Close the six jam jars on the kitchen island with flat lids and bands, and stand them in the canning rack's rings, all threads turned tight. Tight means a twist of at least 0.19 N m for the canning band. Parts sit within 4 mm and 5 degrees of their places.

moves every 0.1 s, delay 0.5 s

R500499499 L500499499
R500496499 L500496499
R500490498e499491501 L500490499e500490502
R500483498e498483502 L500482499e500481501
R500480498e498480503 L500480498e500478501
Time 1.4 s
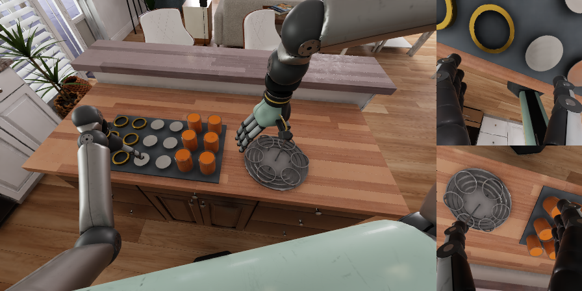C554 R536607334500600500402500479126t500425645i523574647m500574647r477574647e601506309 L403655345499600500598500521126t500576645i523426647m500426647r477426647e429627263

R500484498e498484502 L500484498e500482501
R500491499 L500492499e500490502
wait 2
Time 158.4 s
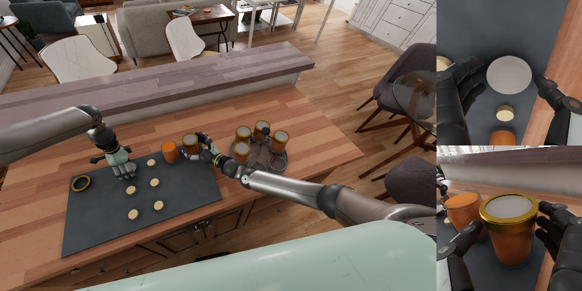C554 R471666372422514561561500579078t500452645i523547646m500547646r477547647e585622291 L401676347500600500462500593072t500546645i523456647m500456647r477457646e387568285

Rt500514498i500493499m500493499r500495499 Lt500497500i500501500m500502500r500501500
Rt500525495i500485498m500485498r500488498
Rt500530493i500482498m500483498r500484498 L502495499m500503500
R501498499r500484498 L504486500
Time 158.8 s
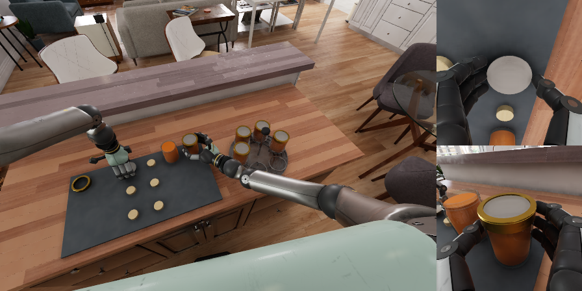C554 R471666372422514561562500579066t500457645i523541647m500540647r477541647e585622291 L401676347500600500462500593064t500542645i523461647m500460647r477461646e387568284

R501495498t500530492i500481497m500481497r500482497 L512477503i500501500r500501500
R503488496 L526471508t500497500
R508481491 L539465514
R518480482501501500500e525493495 L547463516e526481523
R527483471500502500500e532492488 L550464517e532475526
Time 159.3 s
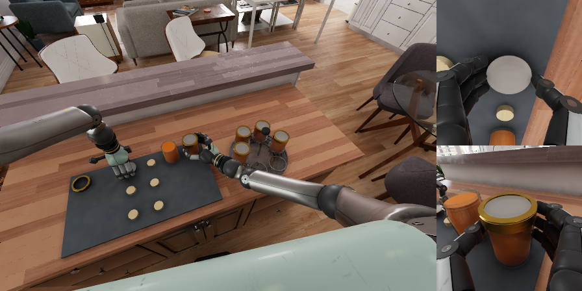C554 R471666372422514561561500579063t500460645i523541647m500540647r477540647e585622291 L401676347500600500462500593063t500541645i523462647m500460647r477462646e387567284

R536487462500503500500e538492479 L552466518e538471527
R541490460501503501500e539490475 L550472516e541479525
R544493460501503501500e539486475 L547483515e543486522
R547494463501503500500 L540494514500500500500e540495519
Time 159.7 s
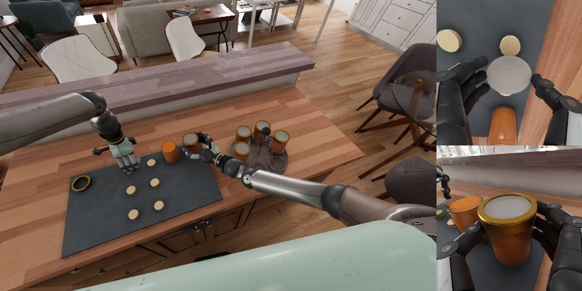C554 R473662370422514561562500579063t500460645i523540647m500540647r477540646e590621290 L411664351500600500462500593063t500541645i523463647m500460647r477463647e390562288

R549496467500503500500 L528502510e531502514
R550496470501503501500 L517504506
R551497472501503501500 L507502502
R552498475501503500500
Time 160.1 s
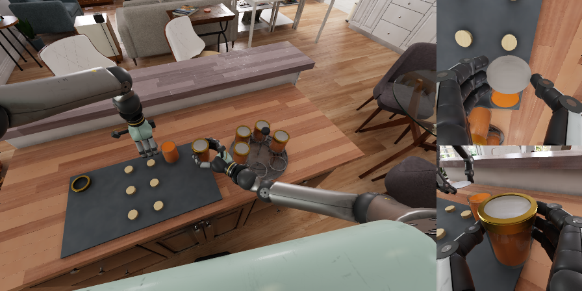C554 R487657355425514564565500576062t500460645i523540647m500540647r477540646e605616282 L432650360500600500462500593063t500540645i523463647m500460647r477463647e403551298

R554497480501503500500
R555497488500504501500
R552497501500504500500
R545498512501503500500
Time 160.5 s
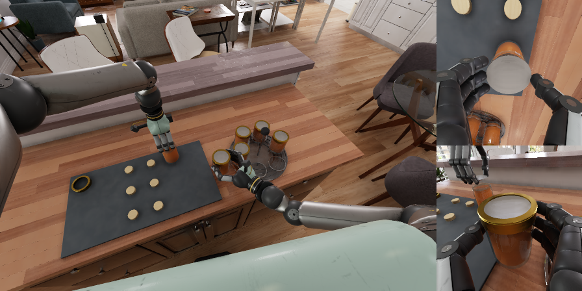C554 R508656341428514568568500573062t500460645i523540647m500540647r477540646e622607271 L445650365499600500462500593063t500540645i523463647m500460647r477463647e415550304

R533498519501503500500
R520499520
R506500517
R498500512500501500500e496506507
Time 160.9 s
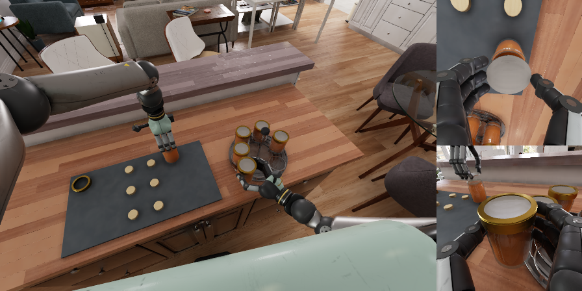C554 R533655333431514571572501569062t500460645i523540647m500540647r477540646e634593264 L446650366500600500462500593063t500540645i523463647m500460647r477463647e416550304

R497499505e497504506
L499499498
hold
hold
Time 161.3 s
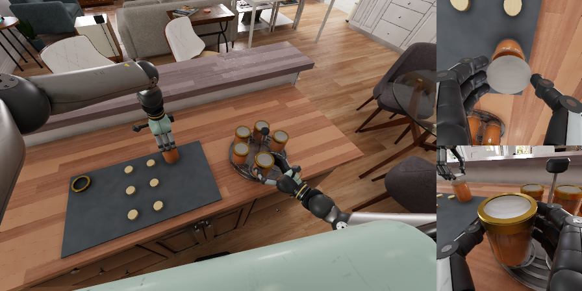C554 R548655341434514574575500567062t500460645i523540647m500540647r477540646e637586264 L446650366500600500462500593063t500540645i523463647m500460647r477463647e415550304

hold
hold
R498498498 L497500498
hold
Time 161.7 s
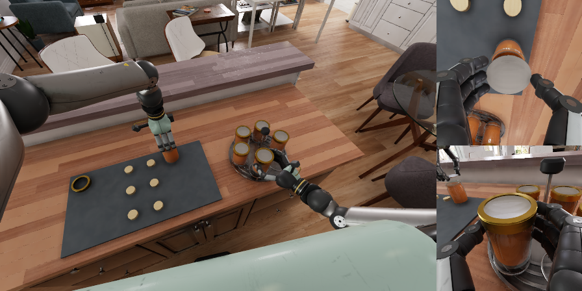C554 R548655344435514574575500566062t500460645i523540647m500540647r477540646e637587266 L446650366500600500462500593063t500540645i523463647m500460647r477463647e416550304

hold
hold
R497499500 L500503498
R495500502 L500507498
L500509498
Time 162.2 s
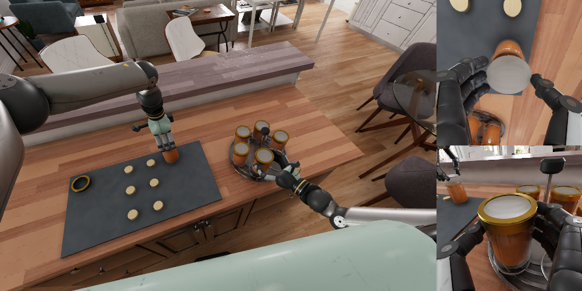C554 R547655344435514574575500566062t500460645i523540647m500540647r477540646e636587266 L446650366500600500462500593063t500540645i523463647m500460647r477463647e415550304

R498500500 L500508498
R499505499 L500508498
R499511498 L500507498
R500514498 L499504498
R500515498
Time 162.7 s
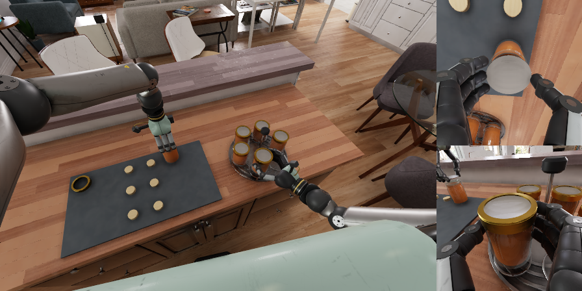C554 R547656345435514574575500566062t500460645i523540647m500540647r477540646e636588266 L446651366500600500462500593063t500540645i523463647m500460647r477463647e416551304

R499514499
R499513499
R499506499
hold
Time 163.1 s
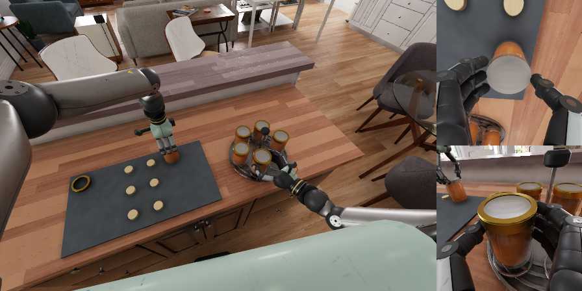C554 R546659345435514574575500566062t500460645i523540647m500540647r477540646e635590266 L446656365500600500462500593063t500540645i523463647m500460647r477463647e417554304

Lm500505500r500501500
hold
R500500499t500523495i500486498m500486498r500487498 Lt500498500m500503500
Rt500508499i500495500m500495500r500496500 L499499498500499500500t500499500m500501500r500499500
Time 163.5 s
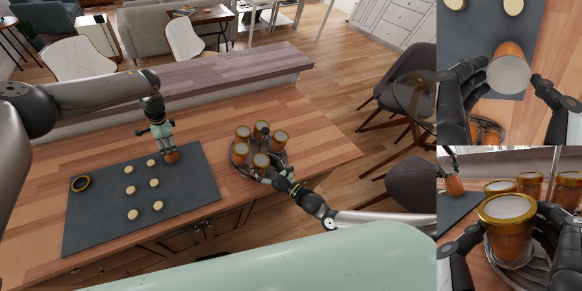C554 R546666345435514574575500566062t500460645i523540647m500540647r477540646e632596265 L446656365500600500462500593063t500540645i523463647m500460647r477463647e416554304

Rt500499500i500501500m500501500r500501500 Lt500501500m500499500
R499499498 L500500499500499500500i500499500
Ri500501500m500501500r500501500 L500500499500498500500t500501500i500498500m500499500r500498500
R499499499500499500500t500499500i500501500m500501500r500501500 Lt500502500m500499500r500498500
Rt500498500i500503500m500503500r500503500 L499498498500499500500t500504500i500496500m500497500r500496500
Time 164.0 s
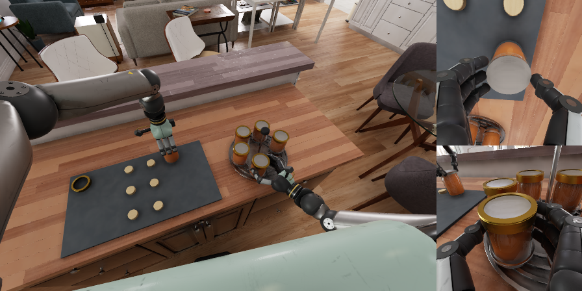C554 R546666345435514574575500566063t500459645i523540647m500540647r477540646e632596265 L446656366500600500462500593063t500540645i523463647m500460647r477464647e417554304

Rt500493500i500507500m500507500r500507500 L499498498500498500500t500507500i500492500m500493500r500492500
R500499497t500493500i500505500m500506500r500505500 L499497498t500509500i500489500m500490500r500489500
R506498491t500495500i500502500m500503500 L495490497m500493500
R511497483t500498500 L488482494501499500500m500497500
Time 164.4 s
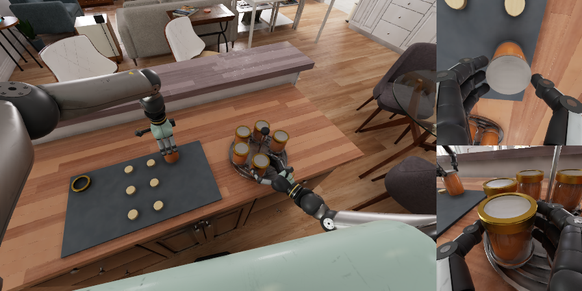C554 R546666345435514574575500566067t500457645i523542647m500542647r477542647e632596265 L446656366499600500460500592065t500541645i523462647m500458647r477463647e417554305

R510495473500504500500 L473481488501496500500
R502494465501509500500 L458485482500491500500
R485495463501515500500 L445492478500479499500
R467495467501519500500e480537479 L439499476500469499500
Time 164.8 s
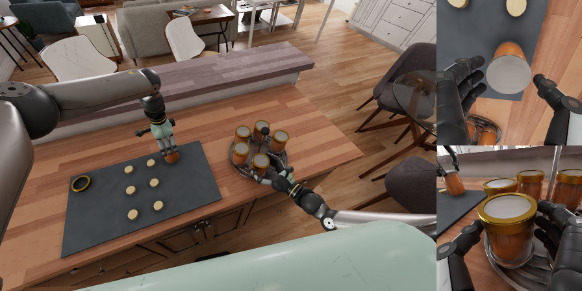C554 R546666345434514574575500567076t500453645i523547647m500547647r477546647e632596265 L446656365499600500458500591076t500546645i523455647m500453647r477456647e417554305

R454497477500517500500e469547481 L437507475499463500500e461506473
R446500490500511500500e461547485 L439512476499460500500e466508473
R443502504500503500500e462539497 L442516477500458500500
R442503514500496500500e466531510 L442518477500457501500
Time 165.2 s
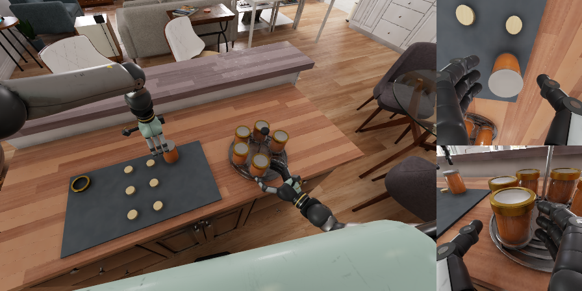C554 R550665335439514578579500562078t500451645i523547647m500547647r477547647e634593260 L435649361499600500452499588083t500551645i523450647m500450647r477451647e404550299

R443504520500492500500e470523519 L442518476500458501500
R444504523500490500500e472517524 L443517477500459500500
R445503524500488500500e473513527 L443517476500462500500
R445504524499488500500e473511530 L443518476500466500500
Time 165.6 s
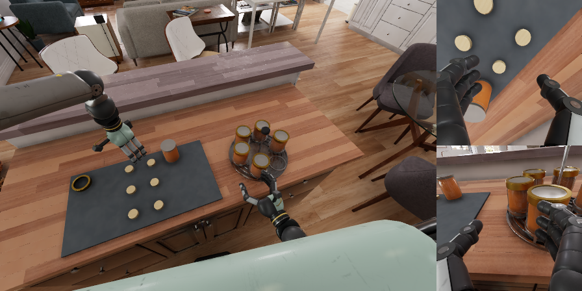C554 R534664326458514590591500542078t500451645i523547647m500547647r477547647e623611253 L409651351500600500414500551083t500551645i523450647m500450647r477451647e387552288

R445504525499486500500 L447518478500475500500
R447505525500484500500 L454518481500486501500
R452504524500482500500 L468516486
R458504522499481500500 L482514491
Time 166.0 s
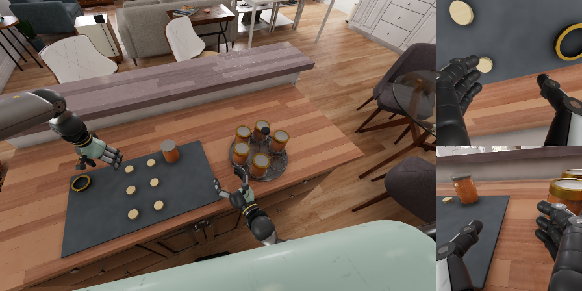C554 R508666333450514586586499550078t500451645i523547647m500547647r477547647e609622259 L384659340500600500401500488083t500551645i523450647m500450647r477451647e375558274

R470503517499483500500 L494507496
R482502511499487500500e490491527 L500501498500500500500
R492501505499492500500
L502498499
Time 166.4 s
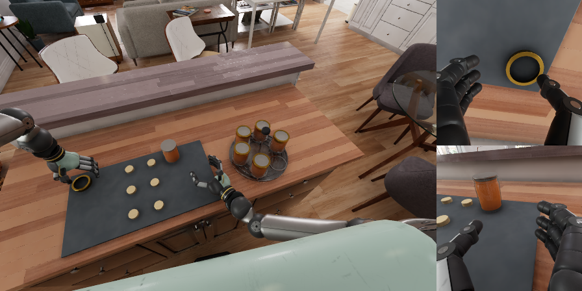C554 R483668344434513574574499567078t500451645i523547647m500547647r477547647e596627272 L361668331500600500413500451083t500551645i523450647m500450647r477451647e371562266

hold
hold
hold
hold
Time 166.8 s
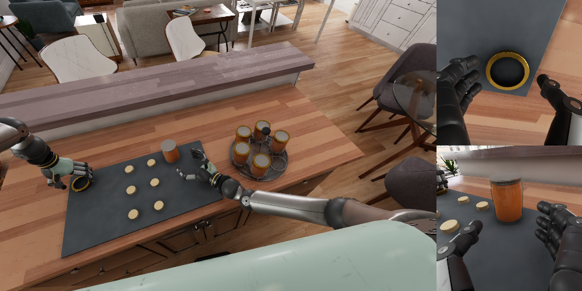C554 R467669351418513556557500582078t500451645i523547647m500547647r477547647e589624284 L355672328500600499413500451083t500551645i523450647m500450647r477451647e371565265

R502499500 L502499500
R503499500 L504498500
R503499500
hold
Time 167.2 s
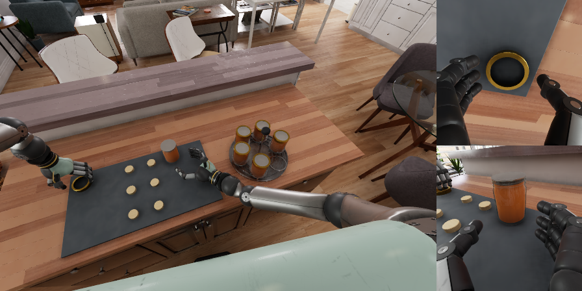C554 R466670351417514554554500584078t500451645i523547647m500547647r477547647e589623286 L355672328500600499413500451083t500551645i523450647m500450647r477451647e371565266

hold
L501499499
Lt500497500i500501500r500502500
L501504500t500493500i500504500m500504500r500505500
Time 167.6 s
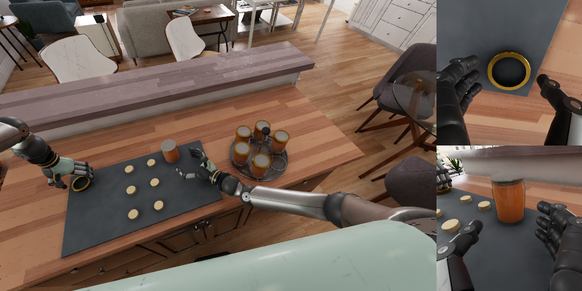C554 R467670351417514554554500584078t500451645i523547647m500547647r477547647e589623286 L356672329500600499413500451083t500551645i523450647m500450647r477451647e371565266

L500510501t500490500i500508500m500507500r500508500
L500513501t500490500i500511500m500510500r500511500
L500511500i500512500m500511500r500512500
L501506499t500505500i500511500m500511500r500511500
Lt500499500i500501500m500503500r500501500
Lt500488498i500502499m500506499r500503499
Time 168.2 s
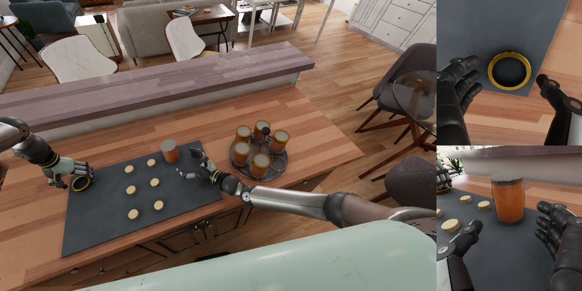C554 R467670352417514554554500584078t500451645i523547647m500547647r477547647e589623286 L356673329500600499413500451081t500549645i523451647m500450647r477452647e371565266

R500500500 Lt500475496i500507499m500508499r500507499
R494501504 Lt500478496m500509499
R487503508 L502498499t500475495i500514498m500517498r500514498
R481504512 L505491501i500515498m500519498r500515498
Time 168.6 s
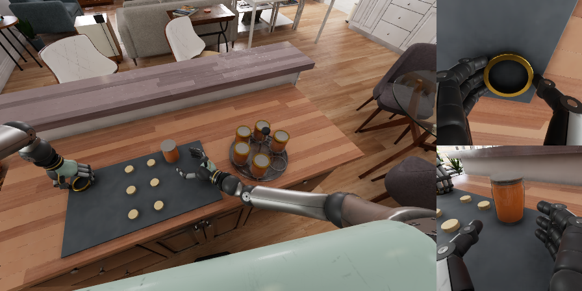C554 R467670351417514554554500584078t500451645i523547647m500547647r477547647e589623286 L355677330500600499413500451068t500543645i523463647m500458647r477464647e373568268

R479504514 L509481503
R478501515 L523476507500496500500m500518498
R479501513 L538476512500491500500e503488507
R481500512 L551476518500482501500
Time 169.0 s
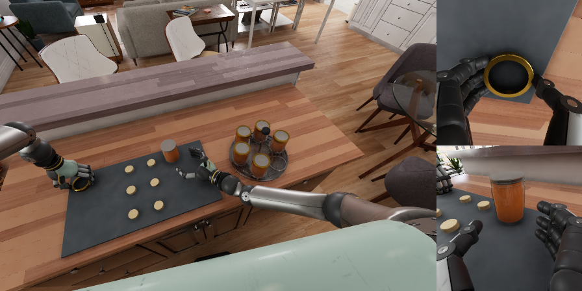C554 R466670352417514554554500584078t500451645i523547647m500547647r477547647e587624287 L355677330500600499413500451066t500541645i523464646m500457647r477464646e373568268

R485499511 L557476521500472501500
R492500506 L559477521500465500500
L559477521500461500500e519497526
L559477520500459500500e523487531
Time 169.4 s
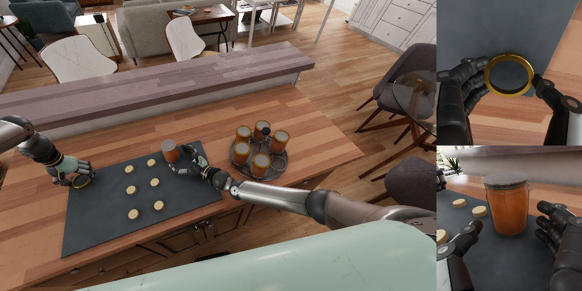C554 R456672358417514554554500584078t500451645i523547647m500547647r477547647e577625289 L360671331500600500414500449065t500541645i523465647m500458647r477465647e372565267

R502498499 L560476520500458500500e527480533
L559478521500459500500e532477534
R501499499 L560481521500460500500e537477535
L560485521500462500500e541484532
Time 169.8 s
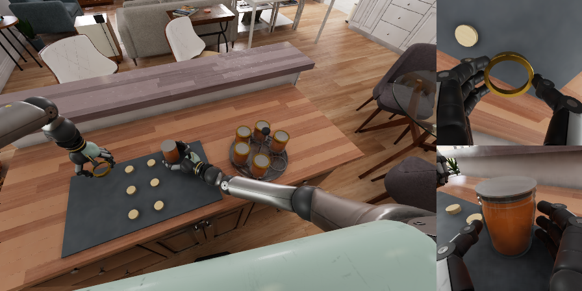C554 R449673363417514554554500584078t500451645i523547647m500547647r477547647e568625291 L383662341500600500440500420065t500541645i523465647m500458647r477465647e376563273

L561490522500465499500e544497530
L557497520500475499500
L553502517500485500500
L540504513
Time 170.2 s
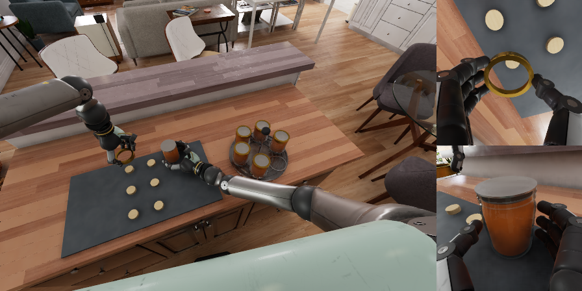C554 R449672363417514554554500584078t500451645i523547647m500547647r477547647e568625291 L409652351500600500498500400065t500541645i523465647m500458647r477465647e386555286

L527504508
L513502503
L503500500
L499499499501499500500
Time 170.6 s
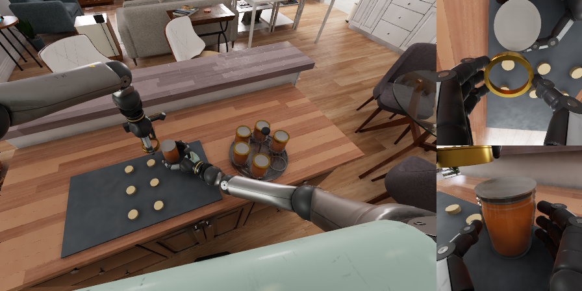C554 R449672363417514554554500584078t500451645i523547647m500547647r477547647e568625291 L434648361501600500545499411065t500541645i523465647m500458647r477465647e404552299

hold
hold
hold
hold
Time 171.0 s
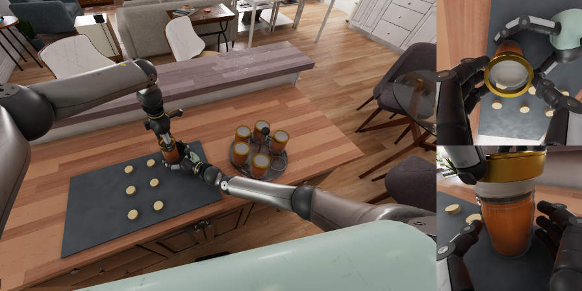C554 R448672363417514554554500584078t500451645i523547647m500547647r477547647e567625291 L446650365500600500550499414065t500541645i523465647m500458647r477465647e415555303

hold
R500499498 L499499497
hold
L499499498
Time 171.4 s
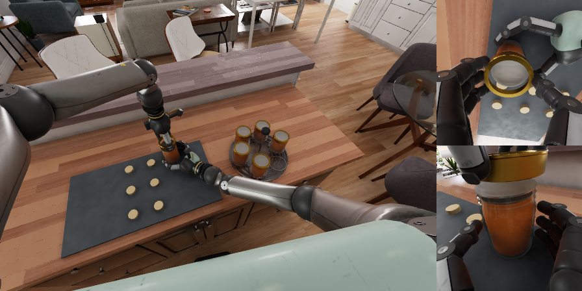C554 R449672363417514554554500584078t500451645i523547647m500547647r477547647e568625291 L447650366500600500551500414065t500541645i523465647m500458647r477465647e415555304

R500499499
hold
hold
L501501497
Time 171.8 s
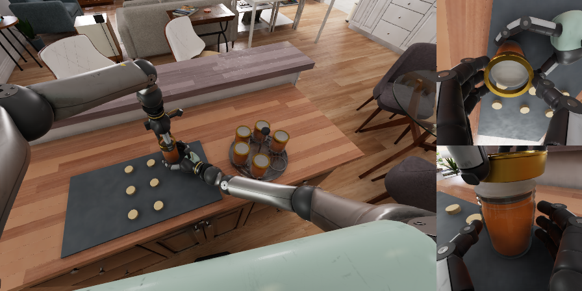C554 R449672363417514554554500584078t500451645i523547647m500547647r477547647e568625291 L446650365500600500551500414065t500541645i523465647m500458647r477465647e415555303

L501502496
L500503497
L500504498
hold
hold
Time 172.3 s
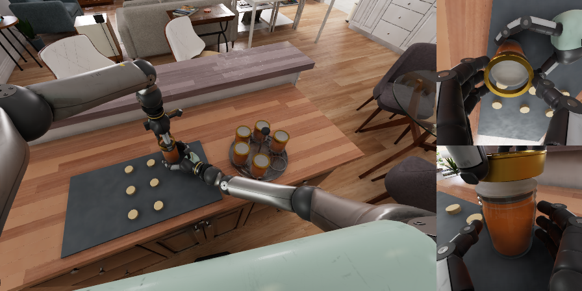C554 R448672362417514554554500584078t500451645i523547647m500547647r477547647e568625291 L446650365500600500551500414065t500541645i523465647m500458647r477465647e414555303

hold
L500500498
hold
L501502498
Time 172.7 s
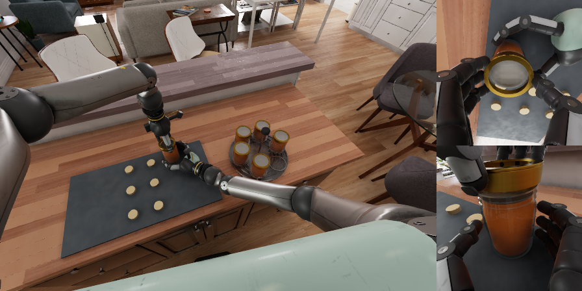C554 R448672362417514554554500584078t500451645i523547647m500547647r477547647e568625291 L446652365500600500551500414065t500541645i523465647m500458647r477465647e414556303

L501503499
L500503499
L500500499
hold
hold
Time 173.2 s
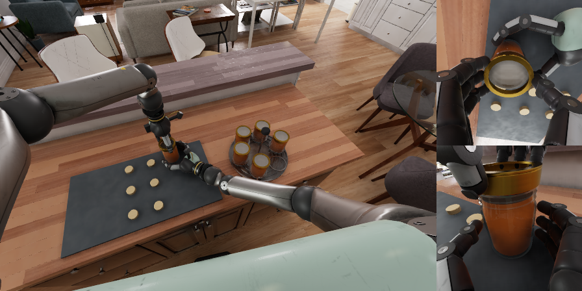C554 R448672362417514554554500584078t500451645i523547647m500547647r477547647e568625291 L446652365500600500551500414065t500541645i523465647m500458647r477465647e414556303

Rt500504500i500497500m500497500r500496500 L500501498t500471494i500515497m500520498r500516497
Rt500507500i500493500m500493500r500493500 L500503498500503500500t500470493i500516496m500520497
Rt500511500i500490500m500490500r500490500 L500502499500515500500r500516496
Rt500510500i500489500m500488500r500489500 L501501499500530500500i500516497e507493503
Rt500505500i500501500m500499500r500501500 L501501499499545500500
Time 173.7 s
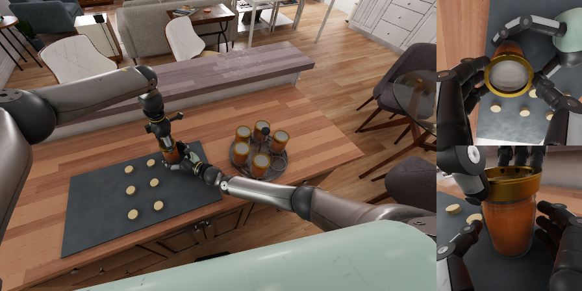C554 R448672362417514554554500584078t500451645i523547647m500547647r477547647e568625291 L446654365500600500551500414065t500541645i523465647m500458647r477465647e415557303

Rt500509499i500496499m500496499r500496499 L501501499499554499500i500515497
Rt500522497i500490499m500491499r500490499 L501501499500558499500e508486503
Rt500530493i500483498m500484498r500483498 L501501498500558500500
Rm500484498 L501501498500558500500
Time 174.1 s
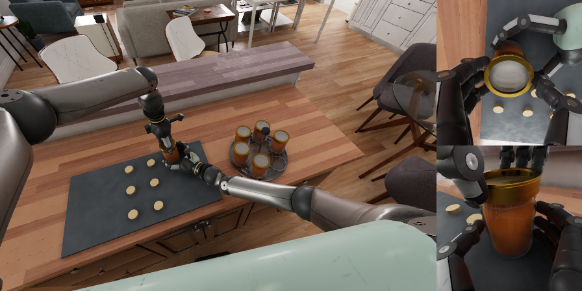C554 R449672363417514554554500584068t500456645i523542647m500542647r477542647e568625291 L446654365500600500542500409065t500541645i523465646m500459647r477466646e415557303

Rt500530492i500481497m500481497r500481497 L501501499499558500500
L501501499499557500500
L501501499500555500500
L501501498500555500500
